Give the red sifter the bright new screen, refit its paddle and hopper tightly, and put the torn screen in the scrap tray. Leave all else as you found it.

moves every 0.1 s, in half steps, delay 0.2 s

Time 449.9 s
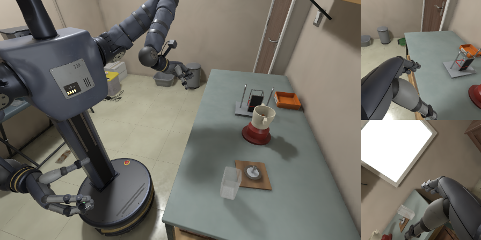C540 R436594308591506540540504408096t515488623i521606624m504606625r487607622l472604602e312623335 L505589430564576485478500403096t515512623i521394624m504394625r487393622l472396602e483514476

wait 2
L499502502496498502500
L496508505492494504500e496500509
L492512507487490508500e493498512
L490516507482484511500e491498518
L487520508476480512500e488500526
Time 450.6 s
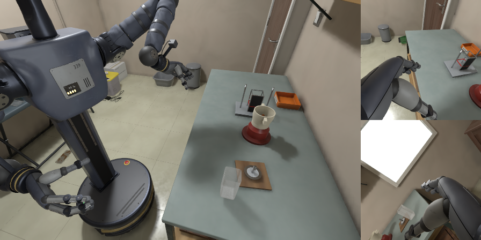C540 R436594308591506540540504408096t515488623i521606624m504606625r487607622l472604602e312623335 L504590430563576485480497402096t515512623i521394624m504394625r487393622l472396602e482514477

L484524505469476515500e485502531
L478526503464470518500e483504537
L474526498459466522500e481506543
L468526489452462524500e478510546
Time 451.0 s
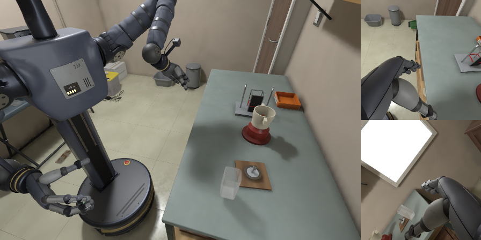C540 R436594308591506540540504408096t515488623i521606624m504606625r487607622l472604602e312623335 L501594431558579479495478403096t515512623i521394624m504394625r487393622l472396602e480514483

L464524481448456526500e476514549
L462520471443450530500e475520551
L461512459438446533500e473524552
L465500447434442535500e472530554
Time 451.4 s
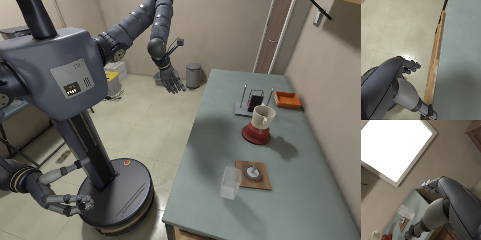C540 R436594308591506540540504408096t515488623i521606624m504606625r487607622l472604602e312623335 L494600429552579468529448420096t515512623i521394624m504394625r487393622l472396602e475516492

L468488436431438539500e474538555
L472474427428436543500e476544552
L483458422424436548500e476552552
L493442422422434551500e477560548
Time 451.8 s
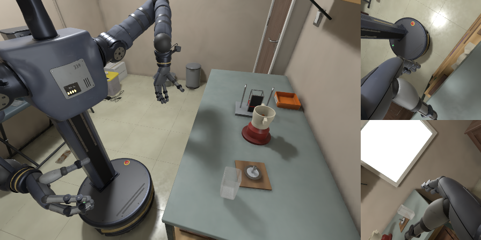C540 R436594308591506540540504408096t515488623i521606624m504606625r487607622l472604602e312624335 L486600417550573452571434474096t515512623i521394624m504394625r487393622l472396602e470522503

L505426426421434556500e482568541
L519416434420436560500e485574536
L533410445421438566500e492576524
L547408457423442570500
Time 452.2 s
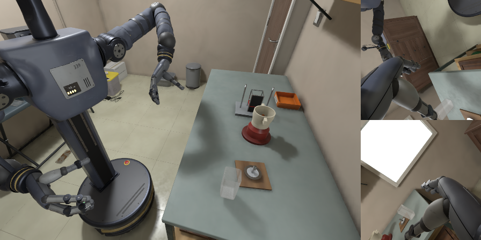C540 R436594308591506540540504408096t515488623i521606624m504606625r487607622l472604602e312623335 L484587400551560439585473545096t515512623i521394624m504394625r487393622l472396602e465534513

L557412470425444571500
L565422483427448575500
L569438494430452577500
L572456501434454578500e519574484
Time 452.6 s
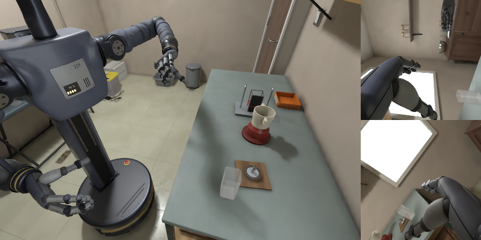C540 R436594308591506540540504408096t515488623i521606624m504606625r487607622l472604602e312623335 L494567390552550431550548572096t515512623i521394624m504394625r487393622l472396602e464549517

L569476504440458577500e524564475
L562494504445462577500e526562472
L554512501451466576500e529556464
L545528496458470573500e530546463
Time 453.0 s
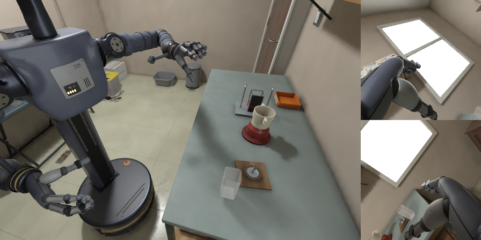C540 R436594308591506540540504408096t515488623i521606624m504606625r487607622l472604602e312623335 L509556389548545425484589542096t515512623i521394624m504394625r487393622l472396602e468565514

L534540491466472569500e532542457
L522548487472474564500e532536454
L510552483477478560500e530530453
L500552480485480556500e532522454
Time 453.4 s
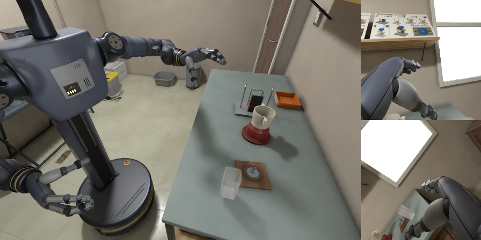C540 R436594308591506540540504408096t515488623i521606624m504606625r487607622l472604602e312623335 L519562388541545421430572505096t515512623i521394624m504394625r487393622l472396602e474575506

L493552480492482551500e531514455
L486550482495484544500e526508455
L482546484499484539500e525506459
L479538484502486534500e525502459
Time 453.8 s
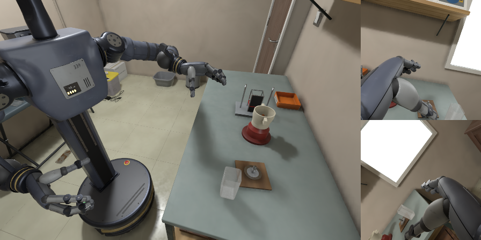C540 R436594308591506540540504408096t515488623i521606624m504606625r487607622l472604602e312623335 L519574384532551420407535485096t515512623i521394624m504394625r487393622l472396602e481581496

L480532487504490528500e519502467
L482528491504492521500e515500474
L482524494505492516500e514500475
L485516496505494514500e512498481
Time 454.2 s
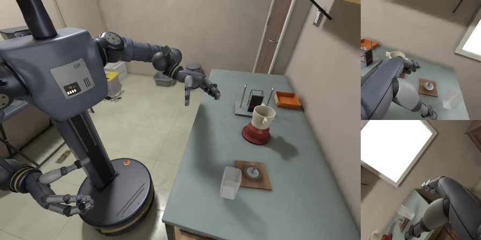C540 R436594308591506540540504408096t515488623i521606624m504606625r487607622l472604602e312623335 L515583381526559424404510475096t515512623i521394624m504394625r487393622l472396602e486581488

L490512497503496510500e507498488
L496506499
L498502499502500501500
hold
